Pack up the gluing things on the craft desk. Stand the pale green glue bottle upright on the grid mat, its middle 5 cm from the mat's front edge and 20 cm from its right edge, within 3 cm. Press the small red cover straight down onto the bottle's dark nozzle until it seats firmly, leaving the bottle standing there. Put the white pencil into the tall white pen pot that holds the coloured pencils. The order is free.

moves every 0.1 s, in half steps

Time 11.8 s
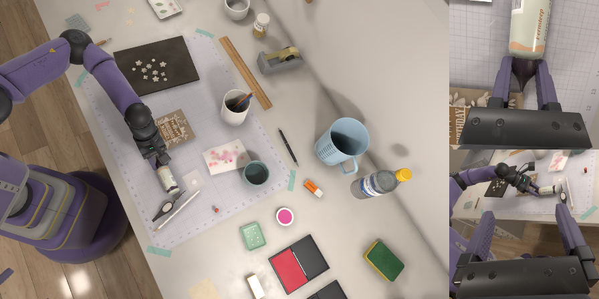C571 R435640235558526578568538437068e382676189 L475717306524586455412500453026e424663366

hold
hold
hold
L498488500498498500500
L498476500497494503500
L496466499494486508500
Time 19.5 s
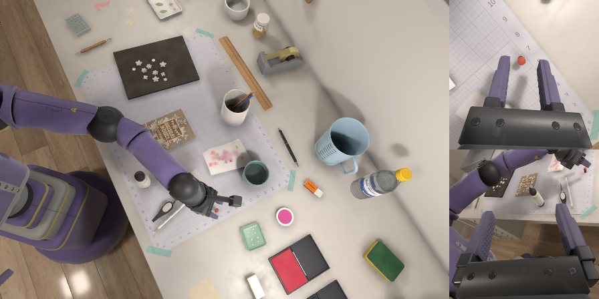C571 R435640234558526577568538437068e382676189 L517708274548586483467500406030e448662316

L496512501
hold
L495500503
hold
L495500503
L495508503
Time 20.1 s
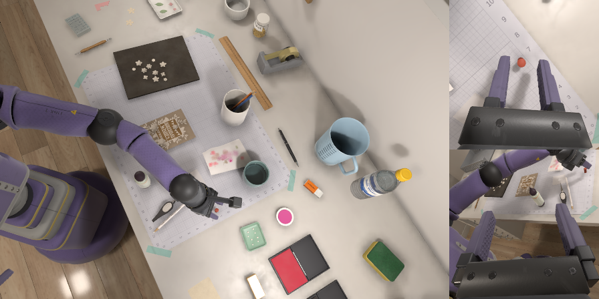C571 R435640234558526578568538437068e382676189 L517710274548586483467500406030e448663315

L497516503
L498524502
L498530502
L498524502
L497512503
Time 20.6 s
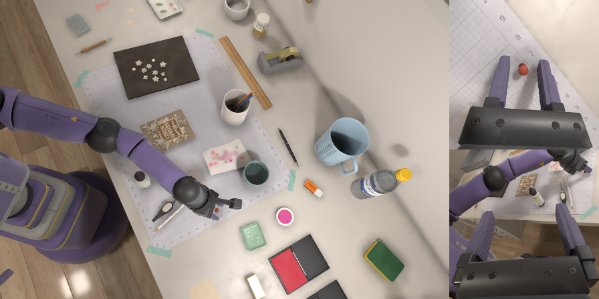C571 R435640234558526578568538437068e382676189 L518717274548586483467500406030e447665310

hold
hold
L493498504500500498495
hold
hold
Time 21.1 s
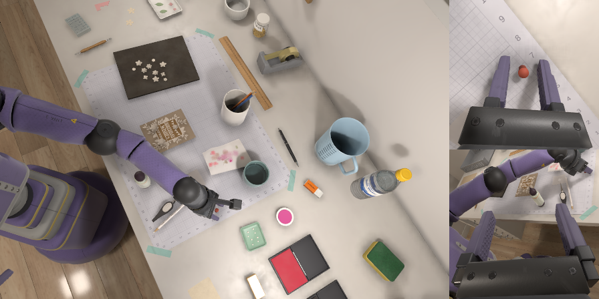C571 R435640234558526578568538437068e382676189 L518718273549586483467500406030e447666310

L493496504
L493496504500500500495
hold
L493496504500500500495
hold
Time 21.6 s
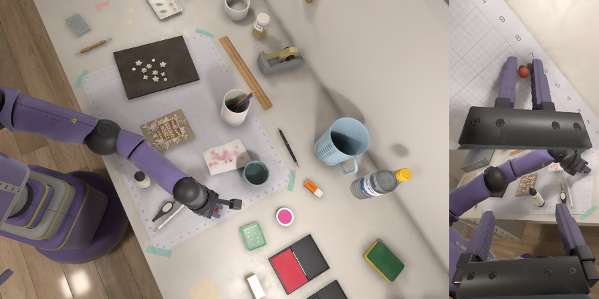C571 R435640234558526578568538437068e382676189 L518717274549586483467500406015e447666310

L493496504500500500495
hold
L493498504500500500497
L493498504
L493498504500500500497
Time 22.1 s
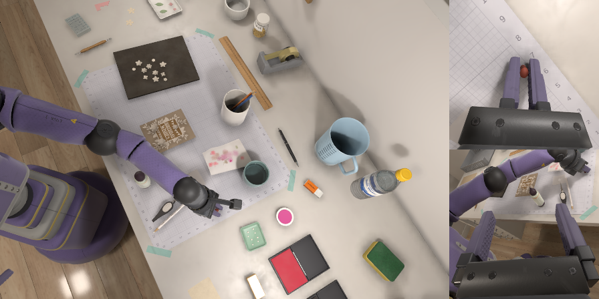C571 R435640234558526578568538437068e382676189 L518717274549586483467500406009e447666309

hold
hold
L493496504500500500497
hold
L492492502
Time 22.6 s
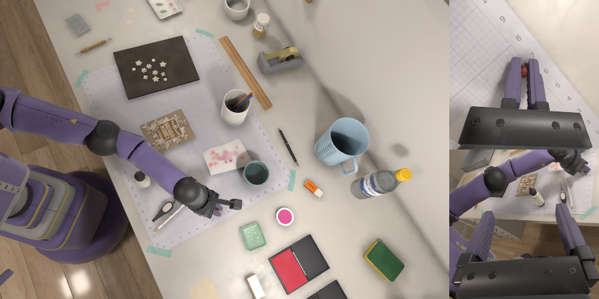C571 R435640234558526578568538437068e382676189 L518717274548586483467500406007e447666309

L490482502
L485464507
L479444509
L468430511
L456422516
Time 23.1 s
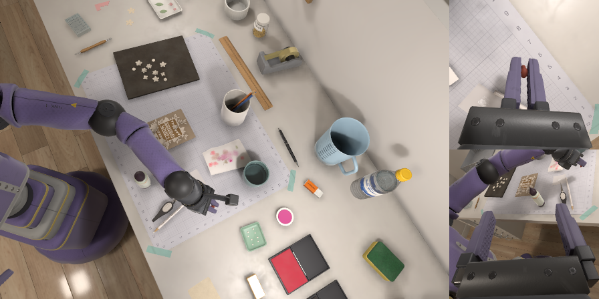C571 R435640234557526578568538437068e382676189 L513704275549586483467501406007e448661320

L445418521498500500500
L433422523
L422428528
L414436530
L407444531e481472553
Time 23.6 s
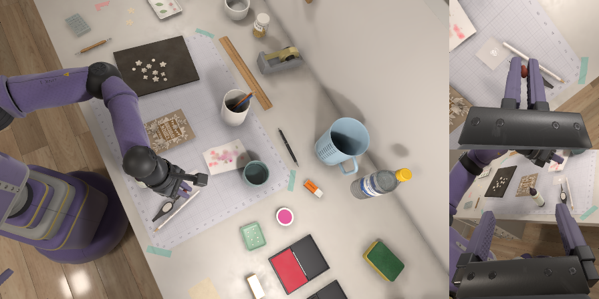C571 R435640235557526578568538437068e382676189 L496686281549585483467500406007e446654339

L401452533
L399468535
L403486532
L418500527500498502500
L439512520
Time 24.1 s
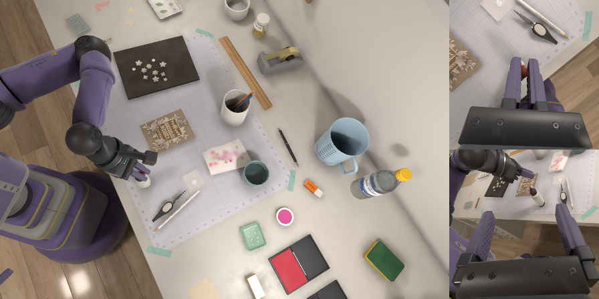C571 R435640235557526578568538437068e382676190 L469680291550585483467500405007e439650353

L462516513
L479514507
L490508502
hold
L496500501
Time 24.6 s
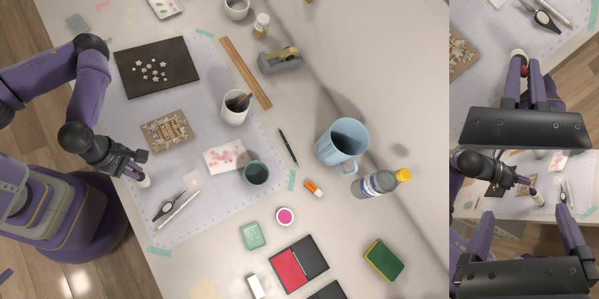C571 R435640235558526578568538437068e382676190 L466682292549586483468500405008e437651355

L497500503500500502504
L498498502500500500504
L498498500500500500504
hold
L498498500500500500504
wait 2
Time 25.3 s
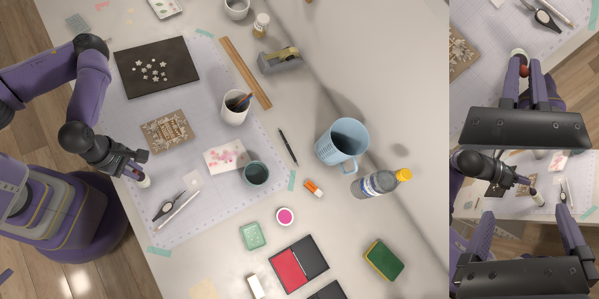C571 R435640235558526578568538437068e382676190 L466682292548586483467500405010e437651355

L498504502
L499508504500500500504
L499512504
L499514504
L498516502
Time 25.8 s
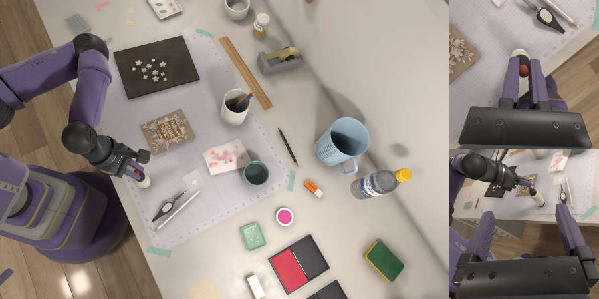C571 R435640235558526578568538437068e382676190 L466685293548586483467500405011e437652356

L498516500
L498514500
L498514500
L498512500
L496510501
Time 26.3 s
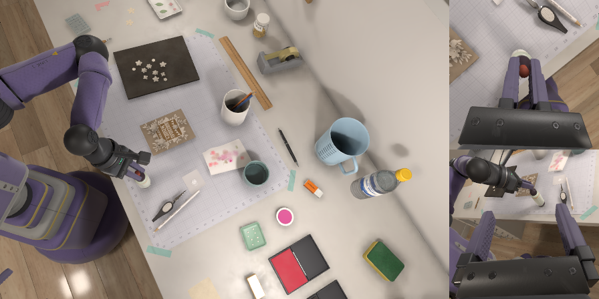C571 R435640235558526578568538437068e382676190 L466688293549586483468500405011e436654356

L498510500
hold
L500504500
L498498500
L498494500500500500500
L498490500
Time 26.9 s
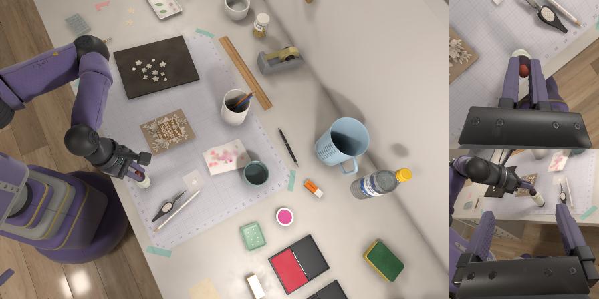C571 R436640235558526578568538437068e382676190 L466688293548586483467500405011e437654356

L496490501
hold
hold
hold
L498502500
L498504500
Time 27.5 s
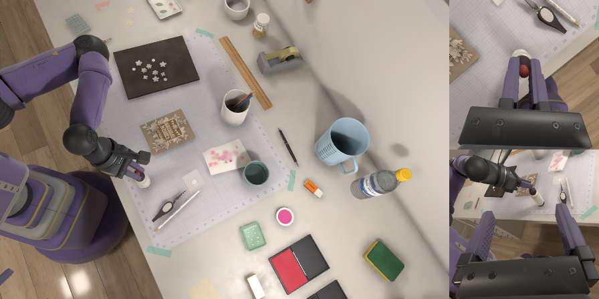C571 R435640235558526578568538437068e382676190 L466687293549586483468500405011e437654356

L498504500
L498504502500500500519
hold
L498500500
hold
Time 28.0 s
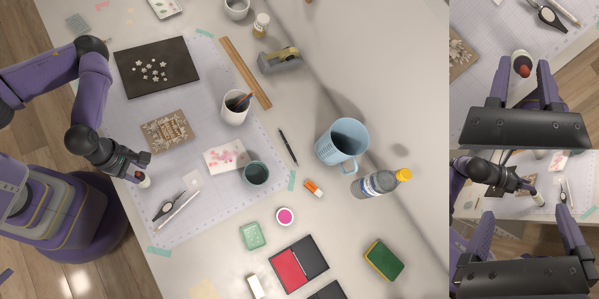C571 R435640235558526578568538437068e382676190 L466688293549586483468500405030e436654356

hold
hold
L500490500
L502480498500496500500
L508466490500488502500e519480477
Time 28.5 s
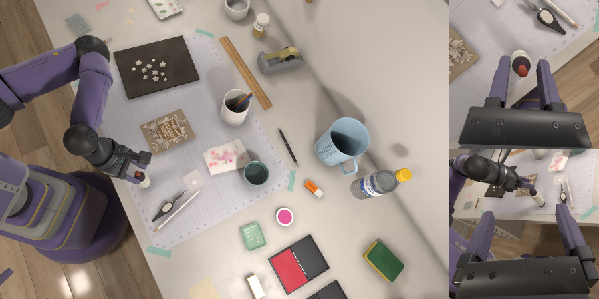C571 R435640235558526578568538437068e382676190 L467686292549586485470500405030e437653355

L514454482499480504500
L522454470499468506500
L525464457499458506495
L525488447501452506500
L522514442501448504500e531490403
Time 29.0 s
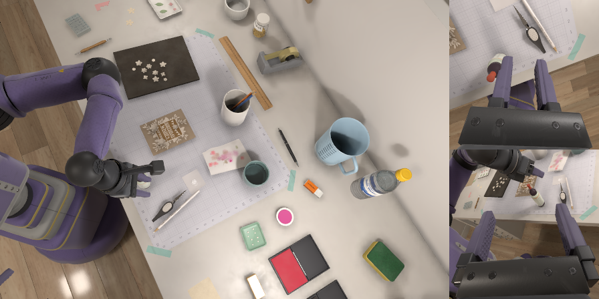C571 R435640235558526577568538437068e382676189 L473678281545589502505499400025e446648337

L518536443500448502495e522492405
L513552450502448500500e513496411
L511562457501448496500e506512417
L508568461501448496500
L505576468503452495500
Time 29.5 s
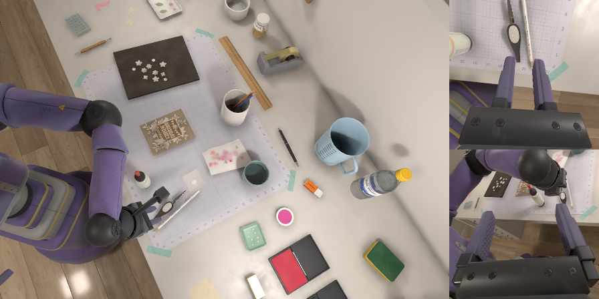C571 R435640234558526577568538437068e382676189 L477694268539588525553501415020e449649313

L505578476503458493500
L502572483501470494500
L500560490501480496500
L499542496499490496500
L498526500
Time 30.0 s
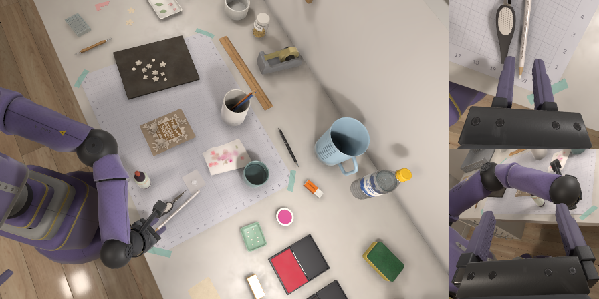C571 R435640234558526577568538437068e382676189 L478710264536586535570500428020e446659301

L498512502500500500500
hold
L497500503
hold
hold
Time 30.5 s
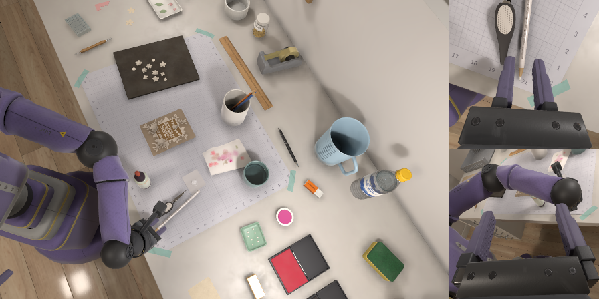C571 R435640234558526578568538437068e382676189 L478711264536586535570500428020e446660300

L499506504
L499516504
L497524503
L497528503
L497522505
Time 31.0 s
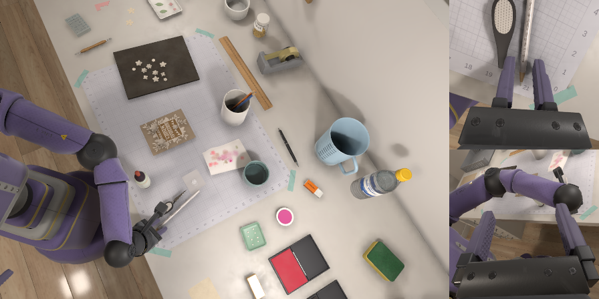C571 R435640234558526578568538437068e382676189 L478717264536586535570501428020e445663300

L499512504
L498504502
L497500503
hold
hold
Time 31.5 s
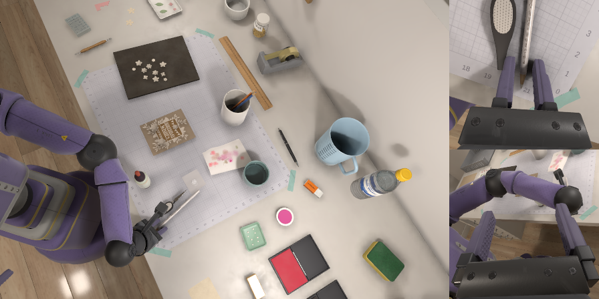C571 R435640234558526578568538437068e382676189 L478718264536586535570500428020e445664300

L498498502500502500496
hold
hold
L497498503498500500496
hold
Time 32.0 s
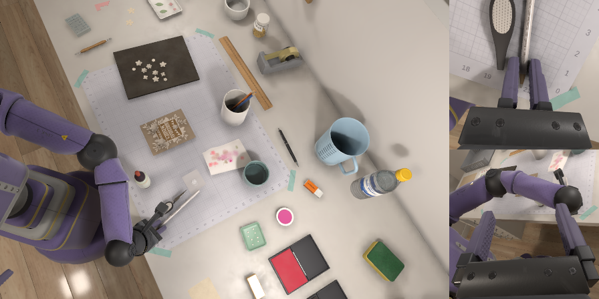C571 R435640234558526578568538437068e382676189 L478718264536587535569500428012e445663300

L497498505500500500497
hold
L498498502500500498497
hold
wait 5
L497500505
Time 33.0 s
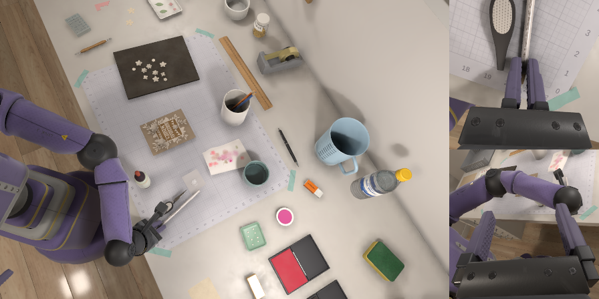C571 R435640234558526578568538437068e382676189 L478718264537586535569500428006e445663300

L497500507
hold
hold
hold
L499486504
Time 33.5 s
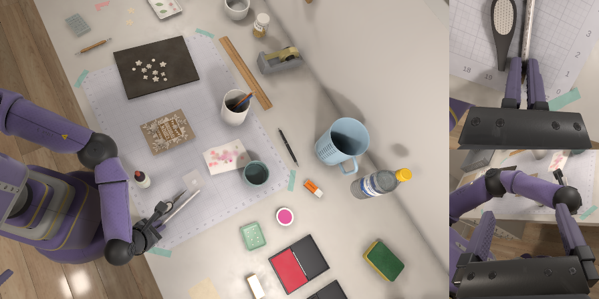C571 R435640234558526578568538437068e382676189 L478718264537586534569500428006e445664300

L500470508502502502500
L503450514507510503500
L506436519512520506500
L510430526516530509500
L513428532521538512500
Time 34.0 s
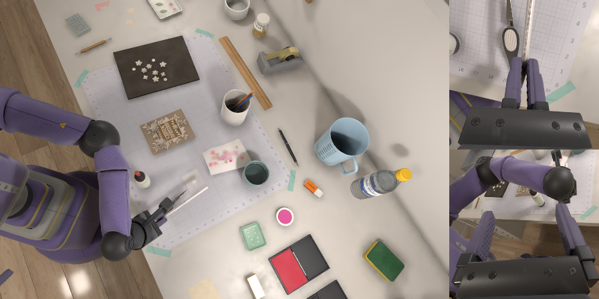C571 R435640234558526578568538437068e382676189 L480703269539585536554511417006e447656305

L515432538525544513500
L517438541526546515500
L520442545528546514500
L521444547530544516500e498452527
L522446550530544516500e498452527
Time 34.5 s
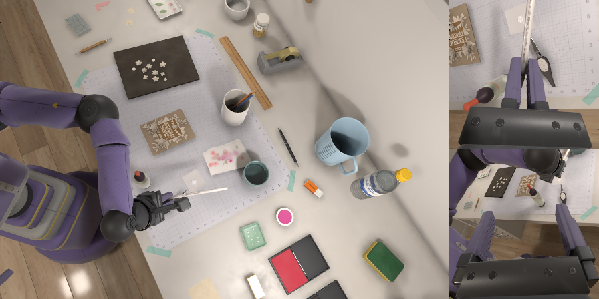C571 R435640234558526578568538437068e382676189 L486686280544580540512539409006e449643313

L524448552530544516500e493462534
L525452556530544516500e495470532
L525456556531542518500
L525456558531542518500
L525458558533542517500
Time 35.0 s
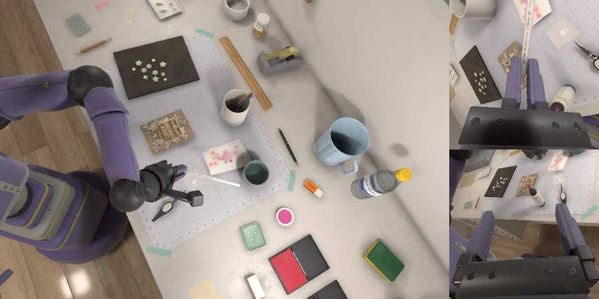C571 R435640234558526578568538437068e382676190 L494674295549576544469562428006e447634324

L526460560533542517500
L528462559533542517500
L528462561535540517500
L526464562535540519500
L526466562535540521500
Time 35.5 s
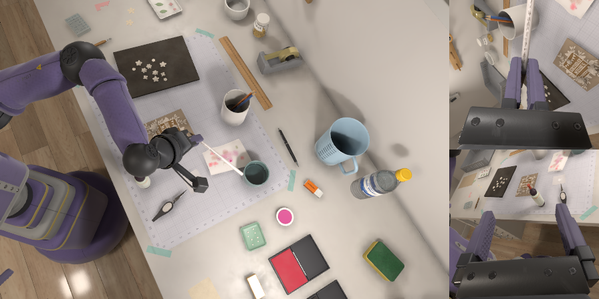C571 R435640235558526578568538437068e382676190 L501665309554570547439571464006e444630334

L528468561535538519500
L529470563537536518500
L529472563537536520500
L529472563537538520500
L527476566537536520500
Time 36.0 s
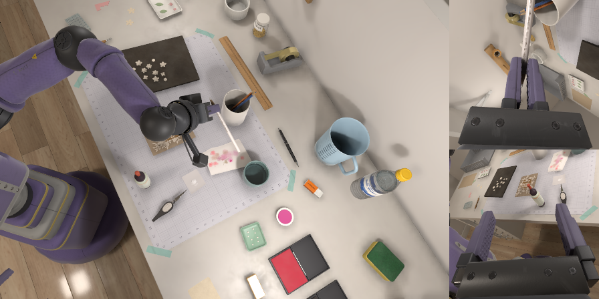C571 R435640235558526578568538437068e382676190 L511656328559563550421559517006e441628341

L527476566537534520500
L529480563538534522500
L529482565540534522500
L529486565540534522500
L529492565537530520500
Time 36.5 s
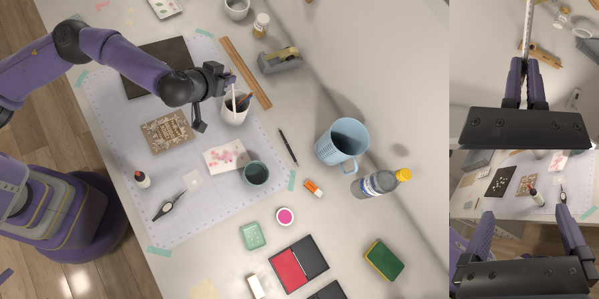C571 R435640235558526578568538437068e382676190 L520652346563557553424528559006e439629345

L529498563535528519500
L525504556528522514500
L521508547518514508500
L513508530509508504500
L504508516
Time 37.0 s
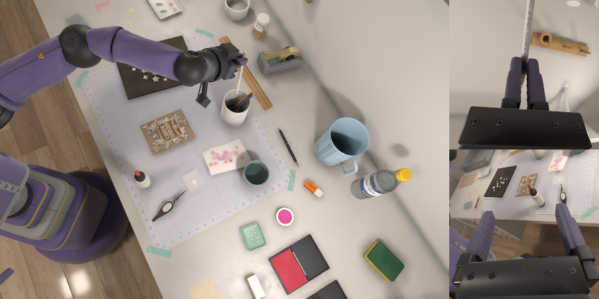C571 R435640235558526577568538437068e382676190 L527654358565554554432509573006e440632345

L499504506
hold
hold
hold
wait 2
L493498497
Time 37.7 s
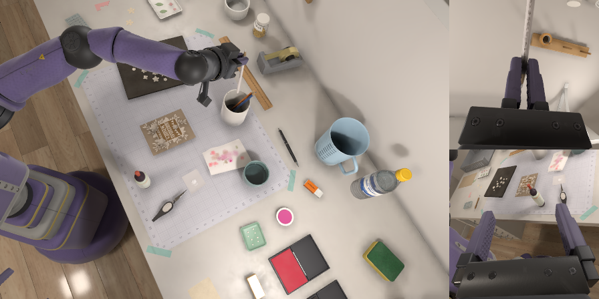C571 R435640235558526577568538437068e382676190 L527654359565554553432509573006e441633345

L493498495
L493500495
hold
hold
L496512499
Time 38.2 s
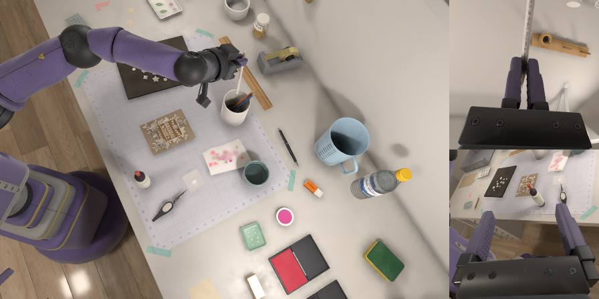C571 R435640235558526578568538437068e382676190 L527655359565554553432509573006e440632345

L496528499
L495552497500500502500
L495572497498500502500e510536500
L496580499e508540500
L495576497498500500500e513538495
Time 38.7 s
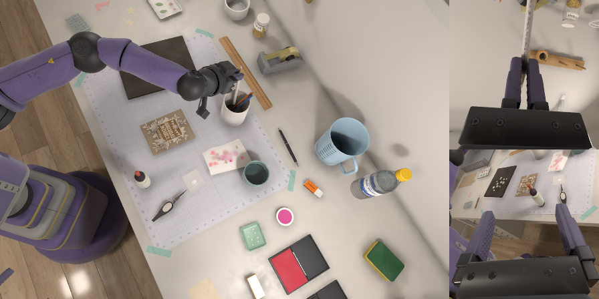C571 R435640235558526577568538437068e382676189 L527670358565555553432509573006e441639346

L495564497
L495548497
L495530497
L496516499
hold
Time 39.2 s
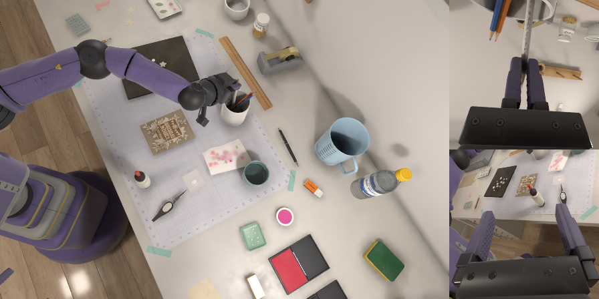C571 R435640235558526577568538437068e382676189 L527682358565555553432509573006e443644346

hold
L496500499
hold
L496500499498500502524
hold
L496500499500500500500
hold
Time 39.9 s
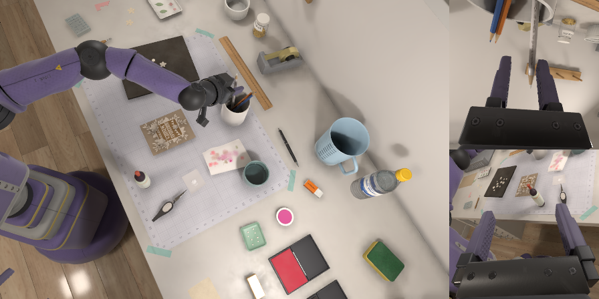C571 R435640235558526578568538437068e382676189 L527683358564555553432509573030e443644346

L494494499
L489490496
L483482489500500500538
L473468481
L466452475
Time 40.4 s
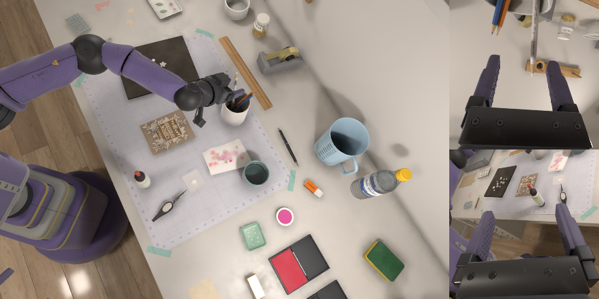C571 R435640235558526578568538437068e382676189 L525680356564555553432509573052e441642348

L460442470
L460440470
L468450476
L478466484
L490484492
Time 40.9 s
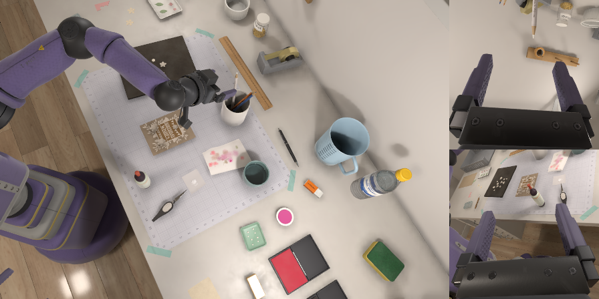C571 R435640235557526578568538437068e382676190 L516666349564555553432509573068e437636353

L495494497
hold
hold
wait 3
L498498500
hold
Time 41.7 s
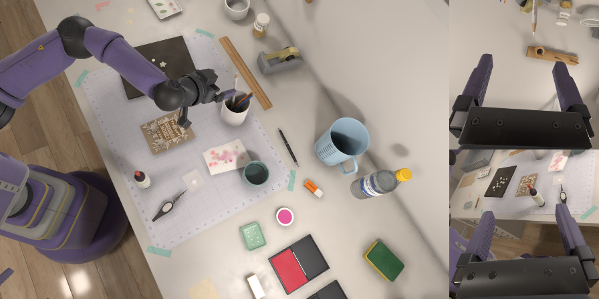C571 R435640235558526578568538437068e382676189 L516665349564555553432509573068e437636353

hold
hold
hold
hold
hold
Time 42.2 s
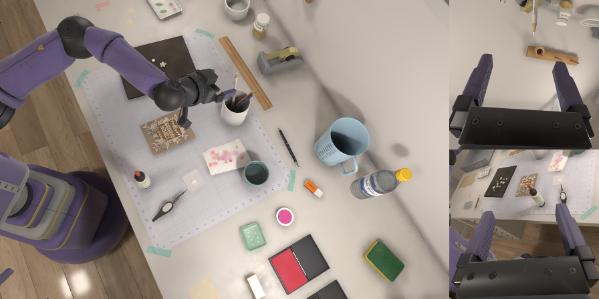C571 R435640235558526577568538437068e382676189 L516665349564555553432509573068e437636353

hold
hold
hold
hold
hold
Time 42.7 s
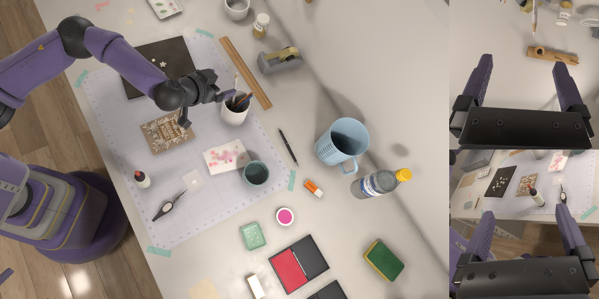C571 R435640235558526578568538437068e382676189 L516665349564555553432509573068e437636353

done
